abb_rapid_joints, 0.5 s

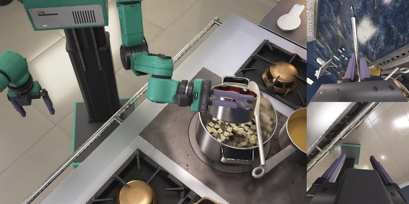R joints 70 51 -72 110 -101 97 -123, 376 -119 146, 0 0 -100, 0 -100 0, 80. L joints 24 -1 15 112 106 56 -2, 535 475 355, 35 92 14, 71 -17 -68, 10. Torso joints 889. Camera 945 201 1012, -55 5 -83, 9 100 0
T_ROB_R: MoveAbsJ [69.9,50.6,-71.6,109.9,-101.0,96.6,-123.3], vmax, fine, tool0;
T_ROB_R: g_MoveTo 80.0;
T_ROB_L: MoveAbsJ [23.7,-0.5,14.6,111.8,105.9,56.1,-2.3], vmax, fine, tool0;
T_ROB_L: g_MoveTo 9.6;
Set_torso [889.2];

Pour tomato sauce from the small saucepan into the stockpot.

T_ROB_R: MoveAbsJ [69.9,50.7,-71.6,110.0,-101.0,96.6,-123.3], vmax, fine, tool0;
T_ROB_L: MoveAbsJ [22.8,0.2,18.1,114.3,108.3,54.1,3.4], vmax, fine, tool0;
T_ROB_L: g_MoveTo 0.0;
